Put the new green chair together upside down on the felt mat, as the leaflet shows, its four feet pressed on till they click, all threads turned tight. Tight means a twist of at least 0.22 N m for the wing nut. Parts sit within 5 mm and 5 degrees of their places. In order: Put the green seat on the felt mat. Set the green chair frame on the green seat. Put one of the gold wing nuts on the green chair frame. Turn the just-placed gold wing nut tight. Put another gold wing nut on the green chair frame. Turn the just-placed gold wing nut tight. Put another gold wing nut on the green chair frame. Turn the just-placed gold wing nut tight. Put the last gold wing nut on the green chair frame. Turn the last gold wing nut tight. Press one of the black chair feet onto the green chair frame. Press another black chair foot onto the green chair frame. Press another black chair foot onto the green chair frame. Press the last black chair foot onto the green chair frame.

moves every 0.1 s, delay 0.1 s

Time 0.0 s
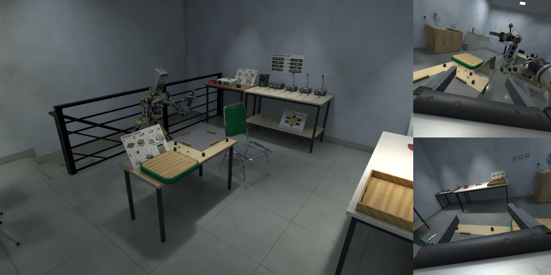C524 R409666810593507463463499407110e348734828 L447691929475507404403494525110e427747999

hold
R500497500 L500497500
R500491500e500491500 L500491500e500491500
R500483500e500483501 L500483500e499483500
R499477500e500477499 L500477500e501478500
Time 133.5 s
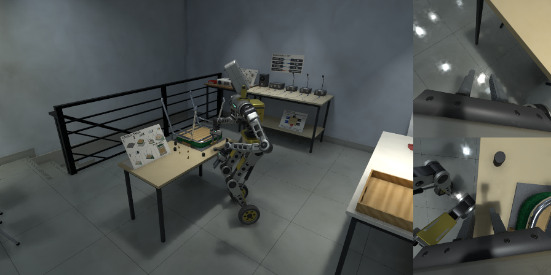C524 R521756794495599484405500533033e570716856 L518757683447585498495500600034e609695651

B500500583
B500500583
B500500583
B500500581
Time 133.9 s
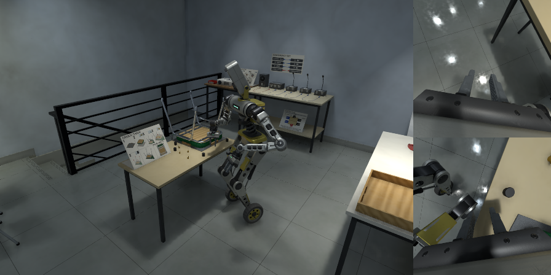C524 R516756775499599483400500507033e547716848 L541757667450585484469500595034e638695660

B500500580
B500500578
B500500576
B500500573
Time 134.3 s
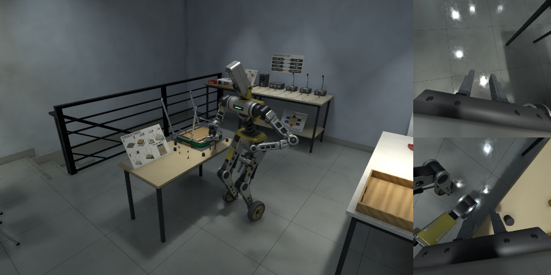C524 R515756757503599483402500482033e528716835 L567757659455585472447500585034e662695676

B500500570
B500500567
B500500564
B500500560
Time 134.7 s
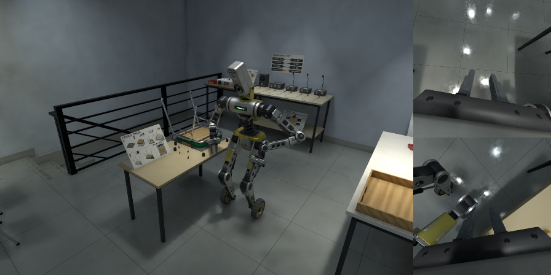C524 R518756741507599485408500461033e514716820 L591757657463585463429500571034e680695695

B500500555
B500500551
B500500546
B500500541
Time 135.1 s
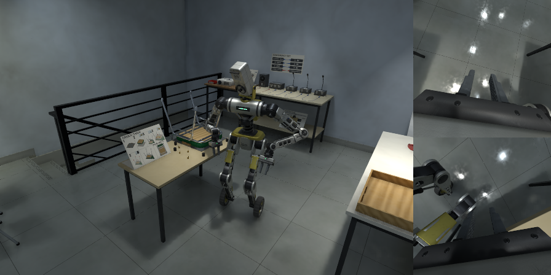C524 R524756730510599486416500445033e505716807 L609757659470585457418500557034e691695712

B500500537
B500500532
B500500526
R499500501 B500500520
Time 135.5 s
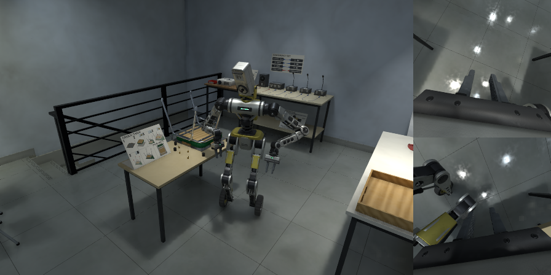C524 R528756722511599487423500436033e501716797 L622757663475585454412500547034e696695724

L499500500 B500500514
B500500509
hold
hold
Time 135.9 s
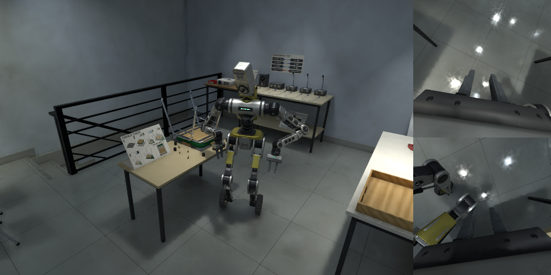C524 R530756720512599488426500432033e499716793 L626757664477585453410500543034e698696729

hold
R493497495499500502500e490497494
R484493488497500504500e480493488
R473486478495500506500e472489482
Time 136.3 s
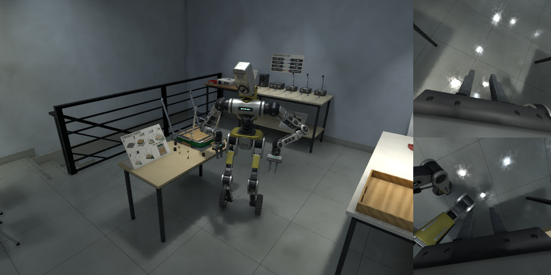C524 R528755718510599486426498432033e497715792 L626757664477585452410500543034e698696729

R463478471493501508500e469486478
R457472468492502510500
R456468468491502510500
R457464469491502509500e475481482
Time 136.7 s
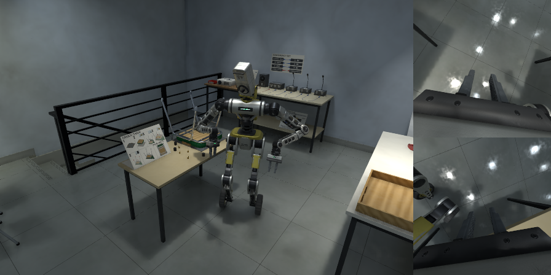C524 R511744705497597475427481435033e485710783 L626757664477585452410500543034e698696729

R458460471491503508500e474477483
R460457473490503508500
R463454476490503507500
R465452479490503506500
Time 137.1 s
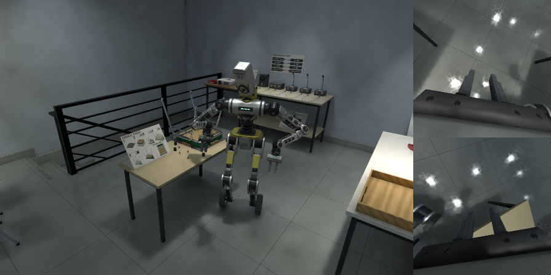C524 R493726693484591462427463442033e475702776 L626757664477585452410500543034e698695729

R465450481489504506500
R467447485488504505500e489485493
R469445488488503505500e490486494
R471444492488503504500e490484496
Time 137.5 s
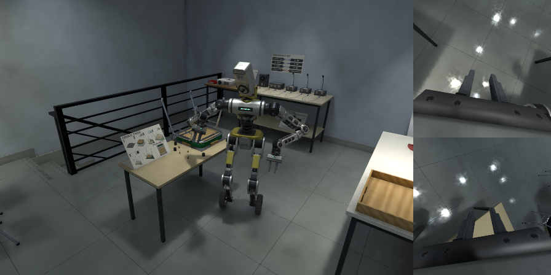C524 R478703685474582448428448454033e469694772 L626757664477585452410500543034e698696729

R473443496487503503500e491484498
R475442499486502503500e492485500
R476442503486502502500e493487501
R478441508485501501500e495489502
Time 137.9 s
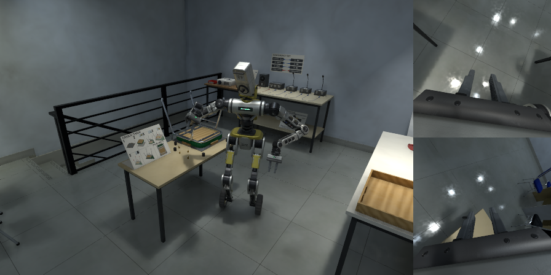C524 R466677683469568434429437468033e465688770 L626757664477585452410500543034e698696729

R479442512484501501500e497492501
R480443516484500501500e498497500
R480444520483499500500e500500499
R479448527481499499500e503506497
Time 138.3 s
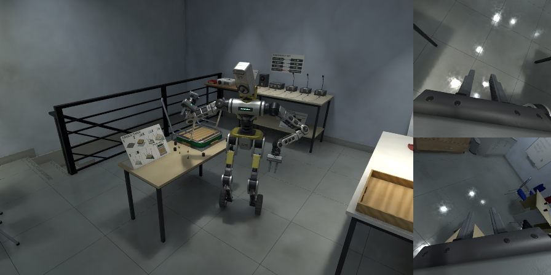C524 R457651690468550420430431485033e463684771 L626757664477585452410500543034e698696729

R477453532480499499500e505511494
R472463537480499498500e508516491
R466476540480499496500
R461500537484500494500
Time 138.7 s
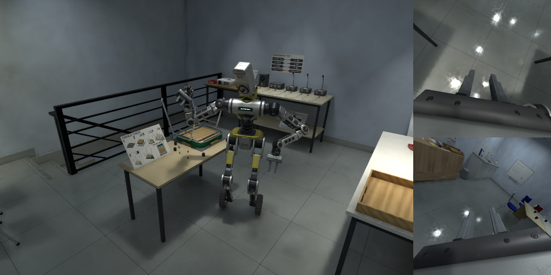C524 R446632705471524407427431505033e465688768 L626757664477585452410500543034e698696729

R459522531489502493500
R461540522496504492500
R465551515501505491500
R470556511505505491500e518521502
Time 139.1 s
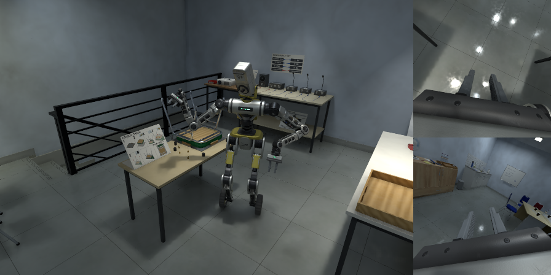C524 R428643717470515406420441516033e473699766 L626757664477585453410500543034e698695729

R475559510508505492500e517518504
R480561511511505492500e516516509
R484562512512504492500e516514512
R488563513513504492500e516513514
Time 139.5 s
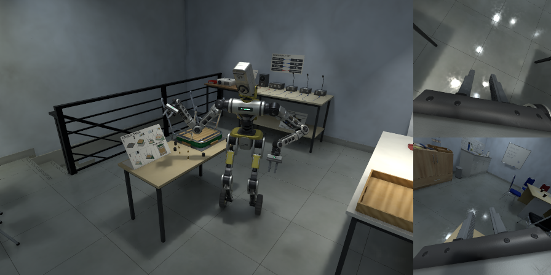C524 R418669722467531411415450515033e481708768 L626757664477585453410500543034e698696729

R491563515515503493500e515512515
R495563518515503493500e514510516
R498562520516503493500e515509517
R501561523517502493500e514507518
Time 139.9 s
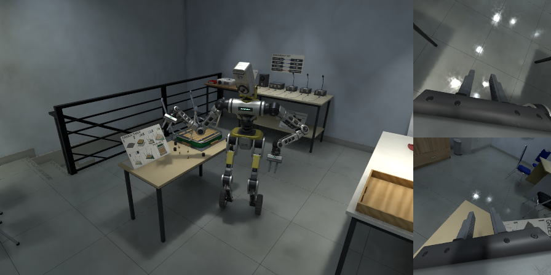C524 R414698729467553422410457509033e488713775 L626757664477585453410500543034e698696729

R504560525517501493500e513505518
R507559529517501493500e514505519
R509557532518500493500e513503519
R512555534519500492500e513502520
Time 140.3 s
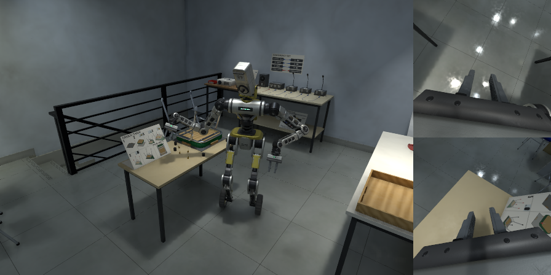C524 R417727743474577442406467498033e495716785 L626757664477585452410500543034e698696729

R515552537519499492500e513501520
R517549541519499493500e513500520
R519547543519498493500e513499520
R521543545519497492500e511493529
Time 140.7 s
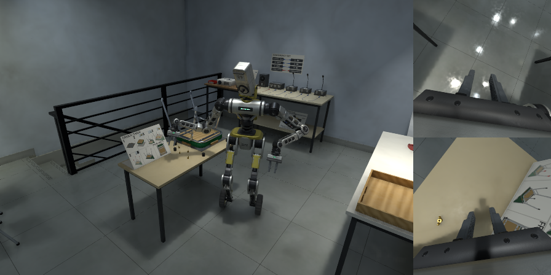C524 R423747759483591463403478490033e500717792 L626757664477585452410500543034e698696729

R523539546519497492500e509490532
R523533546518498493500e509491524
R521526541515498493500e507491521
R515517528510498495500e503490518
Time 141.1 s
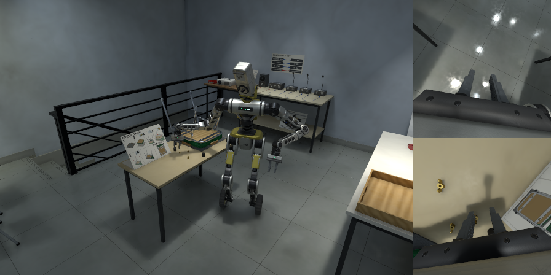C524 R433764779495599490402493482033e504713804 L626757664477585452410500543034e698696729

R508509516506499497500e500492512
R504505510504499498500
R503504507503499499500
R502502504
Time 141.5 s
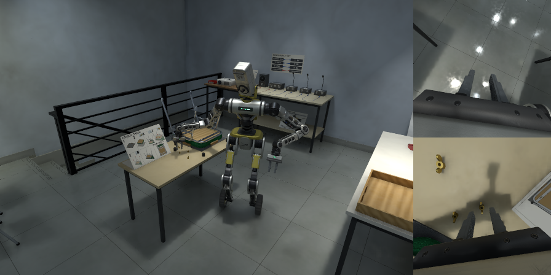C524 R436768786500600499402500479033e505710809 L626757664477585452410500543034e698696729

R501500501
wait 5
R500500499
hold
hold
hold
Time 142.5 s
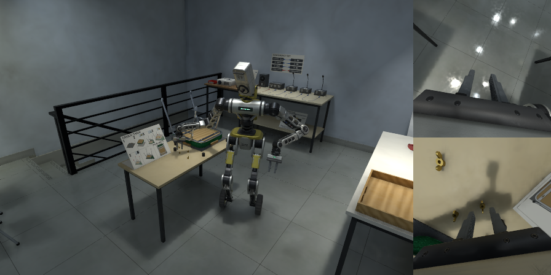C524 R437768787500600500402500479033e505710810 L626757664477585452410500543034e698696729

Re501504495
Re504511485
R500500500e505515479
Re505516477
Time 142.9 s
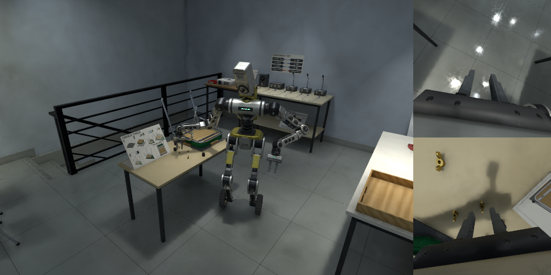C524 R437768787500600499402500479033e506712807 L626757664477585452410500543034e698695729

R500500500e504515476
R500500500e502510481
hold
hold
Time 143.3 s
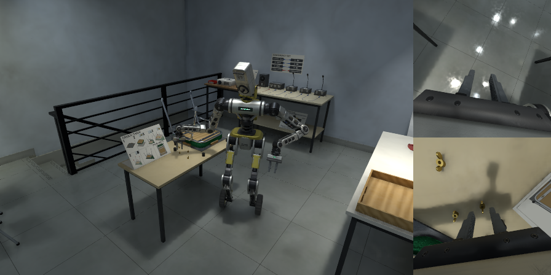C524 R437768787500600500402500479033e508718797 L626757664477585452410500543034e698696729

R500501500500501500500
R500507500500506500500e499499501
R499514499500511500500e499498503
R499517499500511500500e498497505
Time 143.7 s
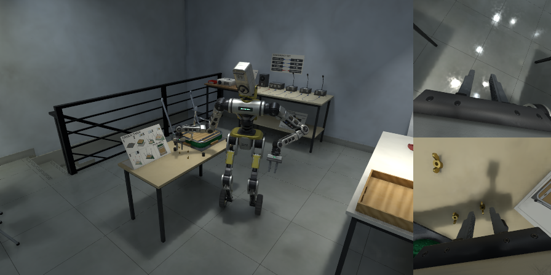C524 R437770787500600500401500485033e508718797 L626757664477585452410500543034e698696729

R500517500500508500500e498497506
R500515501e499497505
R500512501500501500500e499498504
R500507500e499499502
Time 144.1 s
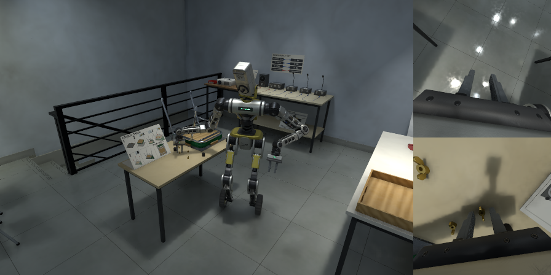C524 R437777787500600500400500495033e507717799 L626757664477585452410500543034e698695729

Re500500501
hold
R500500500500500500467
hold
hold
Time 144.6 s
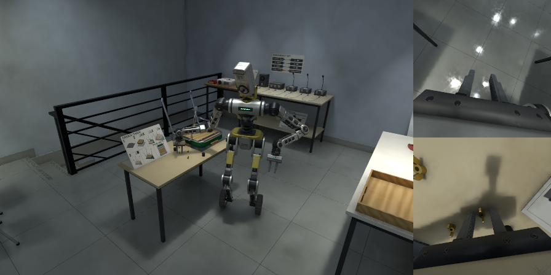C524 R437779786500600500400500495025e507717800 L626757664477585452410500543034e698696729

hold
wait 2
R499487499e499493511
R498475496499499501500e496487521
R494471488497498503500e494487518
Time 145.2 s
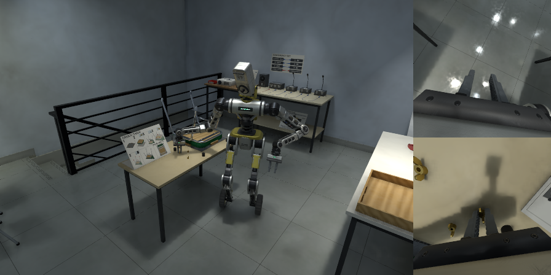C524 R436776786500600500400500495014e507716802 L626757664477585453410500543034e698696729

R490472479494497504500
R487472473492495505500
R485470469491494507500
R484465462489493509500
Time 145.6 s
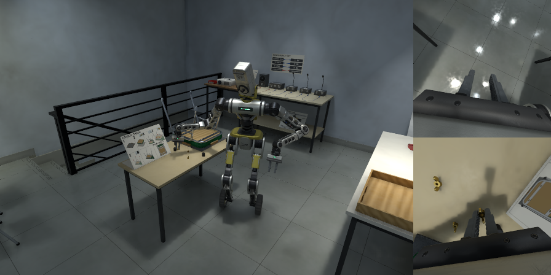C524 R433764778494599492401493490014e504712806 L626757664477585452410500543034e698696729

R484460457488492510500e491502489
R485457455487491510500e489503487
R487455455487490510500e488501488
R491453456488489511500e488500489
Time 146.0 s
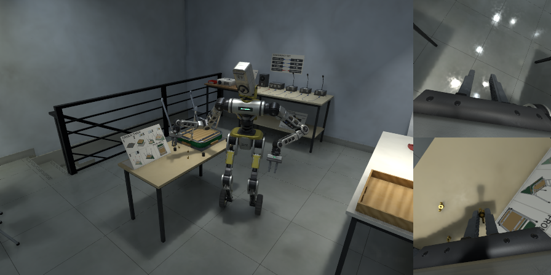C524 R426746760482595473405476481014e500712802 L626757664477585452410500543034e698696729

R494452458488489511500e489499489
R497451459488489511500e488498488
R501450460489489511500e487497488
R505449462490489511500e487497489
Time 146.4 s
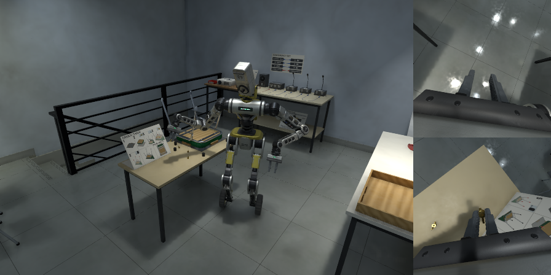C524 R423725741473584452414457472014e495712797 L626757664477585452410500543034e698695729

R508448464490488511500e486496489
R512448466491488511500e485494489
R516448467492488511500e484492489
R520449468493488511500e483490489
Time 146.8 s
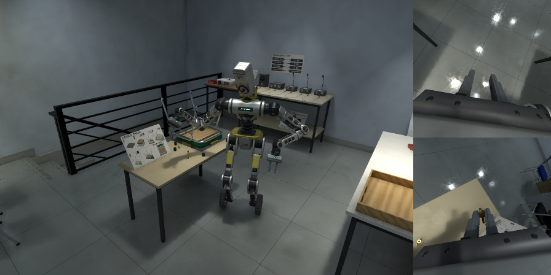C524 R427702724470571436429439465014e488709792 L626757664477585452410500543034e698696729

R523451468495487511500e480487489
R528456468498487510500e477482489
R533465466502489507500
R534488462509493501500
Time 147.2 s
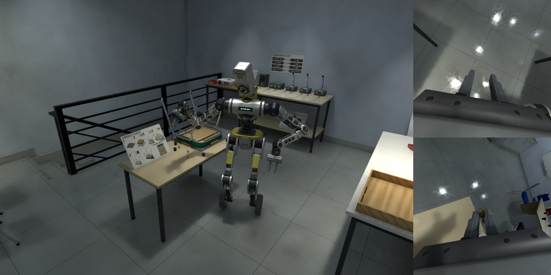C524 R438680710472561426448426458014e479703787 L626757664477585452410500543034e698696729

R532513460515496495500
R528534465518501491500
R525547472518504490500e485479483
R523554479517505490500e493493478
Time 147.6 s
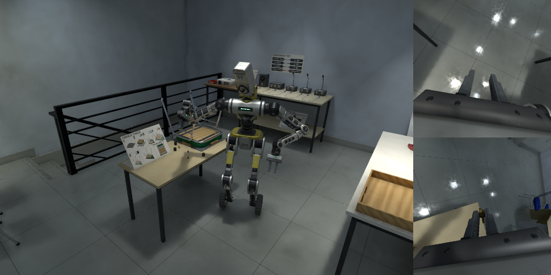C524 R452683694480576439447439441014e467688782 L626757664477585452410500543034e698696729

R524556484516506491500e500506475
R526556488515505492500
R528555491515504493500
R530555495514504493500
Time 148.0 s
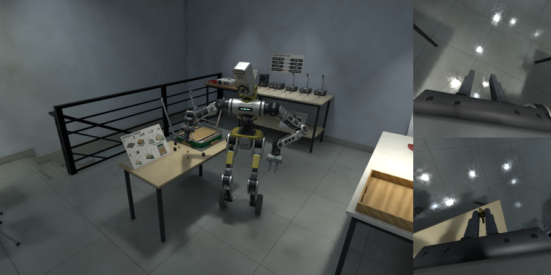C524 R463707686487591462436463433014e466689772 L626757664477585452410500543034e698696729

R532554498512504494500e516524483
R534552502511503495500e519525486
R535551505512503496500
R536549508511503496500
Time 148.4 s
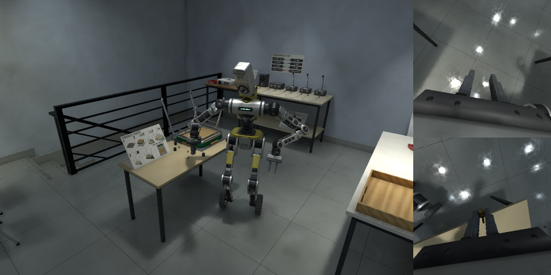C524 R477731685494598481429482431014e473699764 L626757664477585452410500543034e698696729

R536545510510502496500e511512495
R530536510507501497500e507507497
R522525508505501498500
R515516506503501498500
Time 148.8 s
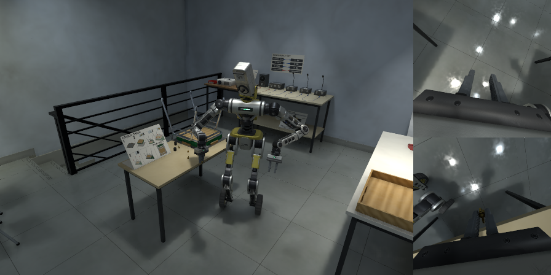C524 R492751689498600496427496432014e478705761 L626757664477585453410500543034e698696729

R508508503502500499500
R503503501
hold
hold
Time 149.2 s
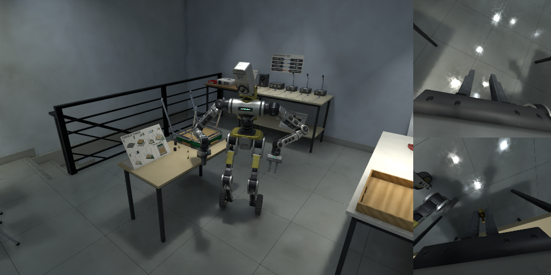C524 R496756691500600500426500432014e480707761 L626757664477585452410500543034e698696729

hold
Re508507501
Re515513502
Re518515502
Re514511501
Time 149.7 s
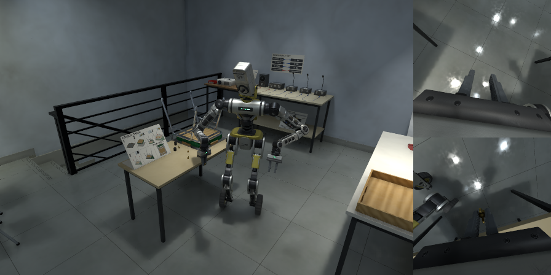C524 R496756691500600500426500432014e483710761 L626757664477585452410500543034e698696729

hold
hold
hold
B500500499
B500500491
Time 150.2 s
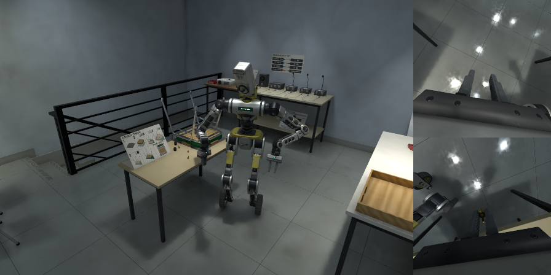C524 R496756691500600500426500432014e487712762 L626757664477585452410500543034e698696729

B500500478
B500500465
R499500501 L499500500 B500500454
B500500445
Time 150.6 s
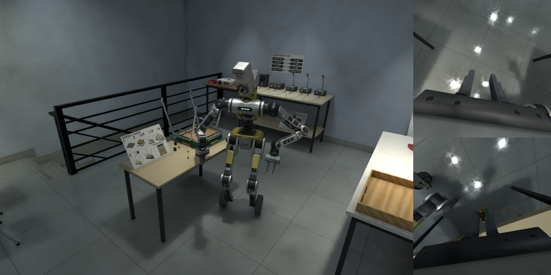C524 R492756697500600500422500437014e487712768 L620757662474585454413500549034e695696723

B500500437
B500500431
L499500500 B500500427
R500501501 B500500426
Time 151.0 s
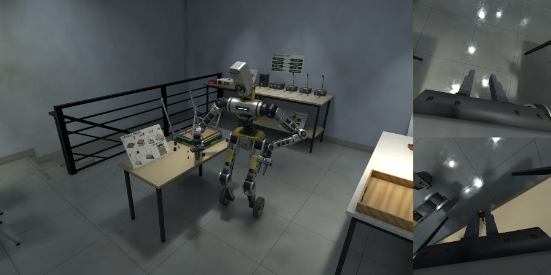C524 R480756716500600500412500453014e489712787 L600757658466585460423500564034e685696703

B500500427
R500500500 B500500430
B500500435
B500500443
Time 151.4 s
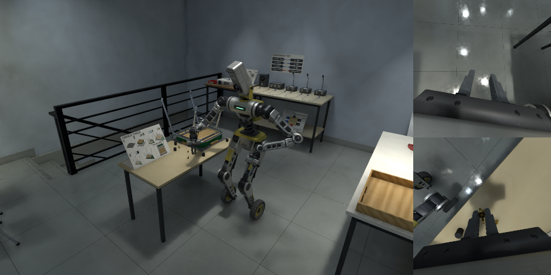C524 R472756742500600500403500474014e497712809 L575757658458585468440500580034e669696683

B500500452
L501500500 B500500463
R500500499 B500500475
B500500488
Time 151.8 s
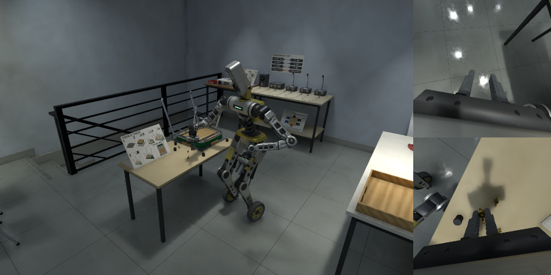C524 R470756760500600500401500489014e505712822 L559757661454585475453500588034e655696671

R500500499 L501500499
hold
hold
hold
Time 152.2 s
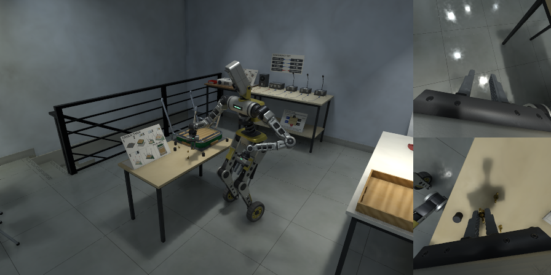C524 R470756762500600500400500491014e506712824 L557757662453585476455500589034e654696670

R508508508499510499500e504498513
R518515518498521498500e509494528
R528515527496527497500e519492540
R535511532494530496500
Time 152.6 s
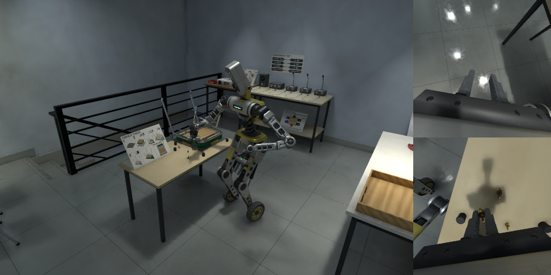C524 R474759766501600499400501507014e508711830 L557757662453585476455500589034e654696670

R538505535493530495500
R538499536493529495500e550490542
R536495539494530495500e560488538
R536493543494531494500e565481534
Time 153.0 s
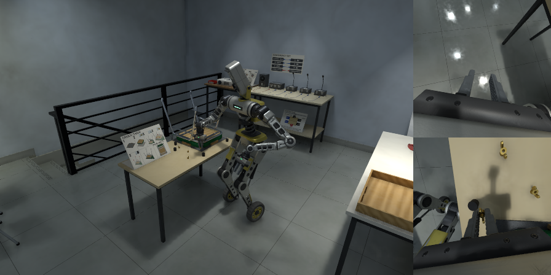C524 R490762781505599487414511550014e526707850 L557757662453585476455500589034e654695670

R532491544496532494500e565477527
R526490545498532493500e562477516
R516490545500532493500e552481507
R508490544502532494500
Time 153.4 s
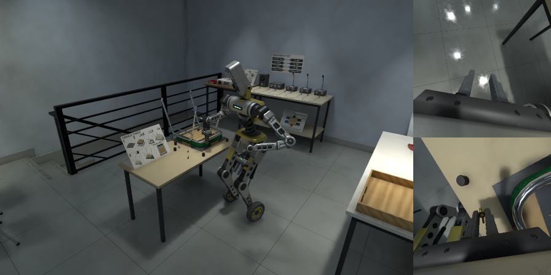C524 R503757800504597477449522583014e554698862 L557757662453585476455500589034e654695670

R497491541505532494500
R486493539508531495500
R475495535511530496500
R468497531513529498500
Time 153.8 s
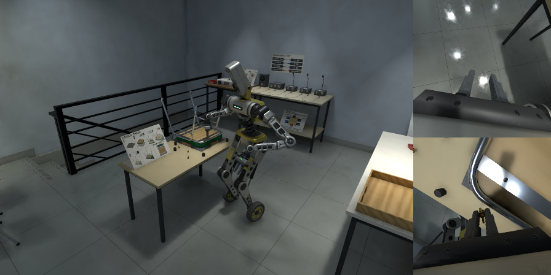C524 R502753819502598482497518598014e566694861 L557757662453585476455500589034e654696670

R469499523512522499500
R477500515509515500500e475503503
R487500507506508501500e485498504
hold
